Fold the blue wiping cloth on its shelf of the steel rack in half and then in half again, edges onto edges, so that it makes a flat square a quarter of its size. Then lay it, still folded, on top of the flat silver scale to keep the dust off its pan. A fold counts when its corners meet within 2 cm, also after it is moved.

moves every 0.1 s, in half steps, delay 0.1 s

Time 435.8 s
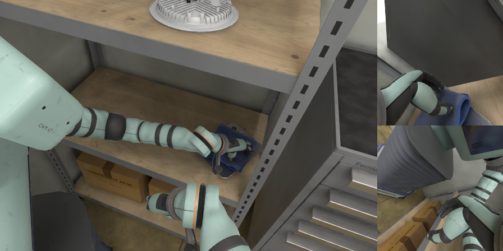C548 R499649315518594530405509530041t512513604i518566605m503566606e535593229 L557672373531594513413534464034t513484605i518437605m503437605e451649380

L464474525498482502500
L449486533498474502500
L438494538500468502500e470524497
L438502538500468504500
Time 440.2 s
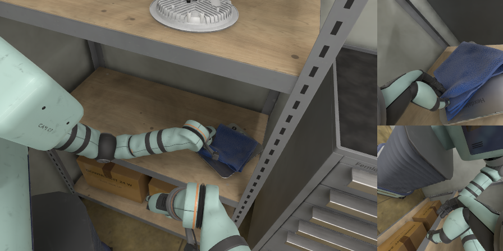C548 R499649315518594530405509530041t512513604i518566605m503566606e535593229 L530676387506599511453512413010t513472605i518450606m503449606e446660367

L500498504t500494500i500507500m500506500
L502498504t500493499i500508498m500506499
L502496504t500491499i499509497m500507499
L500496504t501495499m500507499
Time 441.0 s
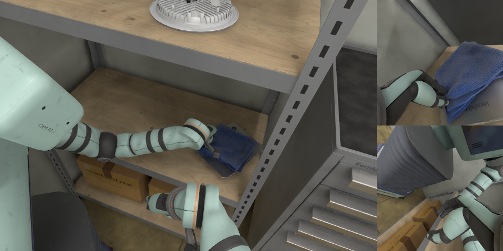C548 R499649315518594530405509530041t512513604i518566605m503566606e535593229 L531676389506599511453512413003t512471606i518455606m503456607e446660368

L498486496t502481494i499510496m501507497
L498484496
L499486494t502481494
L499492490
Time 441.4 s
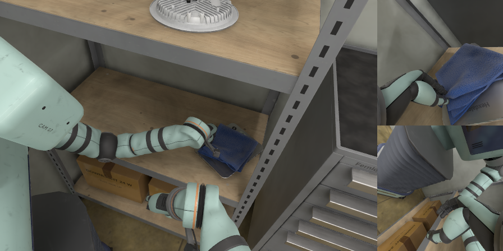C548 R499649315518594530405509530041t512513604i518566605m503566606e535593229 L531674388506599511453512413002t512470606i518455606m503455607e447660368

L499494490
L499496494
hold
hold
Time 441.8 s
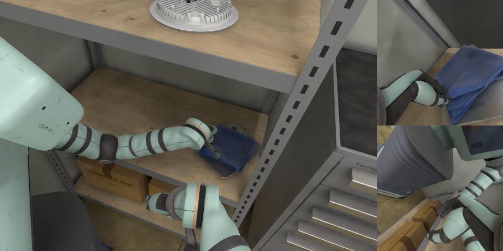C548 R499649315518594530405509530041t512513604i518566605m503566606e535593229 L531673386506599511453512413002t512469606i518455606m503455607e447660366

hold
L496496496t502485495i499508497m500505497
L495496493t501497498i500498500m500496499
L495496493t501511499i500484501m500486499
L497496494t501516499i499484500m501484499
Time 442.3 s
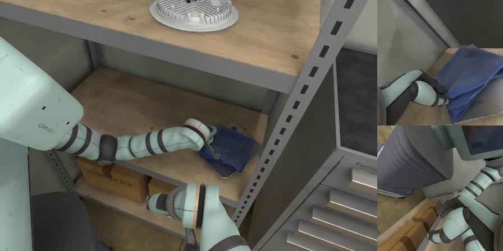C548 R499649315518594530405509530041t512513604i518566605m503566606e535593229 L530673386506599511453512413004t512469606i518453606m503452607e447660366

L497496494t501518498i499483498m501486498
L495496493t500510499i500492498m500492499
L494496495t500503500i500497499
L494498495m500499500
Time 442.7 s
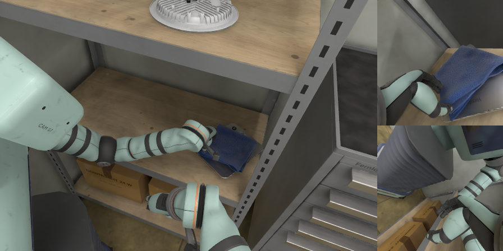C548 R499649315518594530405509530041t512513604i518566605m503566606e535593229 L530673384506599511453512413037t513485604i518436605m504437605e447661365

L495498493e499498508
L495498493e501496512
L497496494e501496512
L496496496e501496510
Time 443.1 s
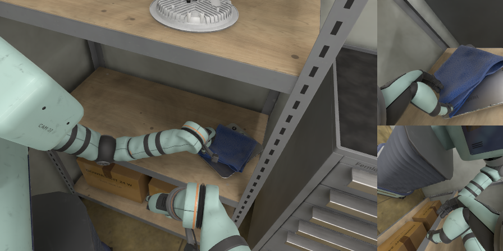C548 R499649315518594530405509530041t512513604i518566605m503566606e535593229 L529673383506599511453512413036t513485605i518436605m504436605e446661366

L496492498e501496506
L496486498
L498478498
L498474500
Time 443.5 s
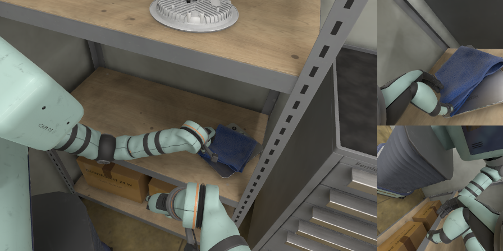C548 R499649315518594530405509530041t512513604i518566605m503566606e535593229 L529672382506599511453512413036t513485605i518436605m504436605e446660366

L498476500
L498482500
hold
hold
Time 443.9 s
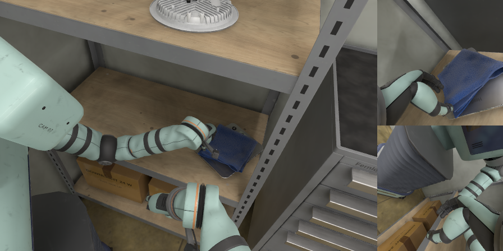C548 R499649315518594530405509530041t512513604i518566605m503566606e535593229 L529668383506599511453512413036t513485605i518436605m504436605e448660365

hold
L503496512502500498500
L510496525506500497500
L516496542511500493500
L519498554515500491500
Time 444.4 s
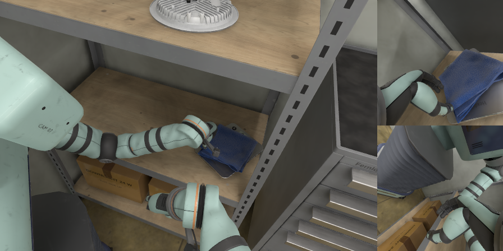C548 R499649315518594530405509530041t512513604i518566605m503566606e535593229 L530668385507599513453515413036t513485605i518436605m504436605e448659367

L519502552513500493500e499476548
L516508542509500495500
L511516531504500496500
L508520519
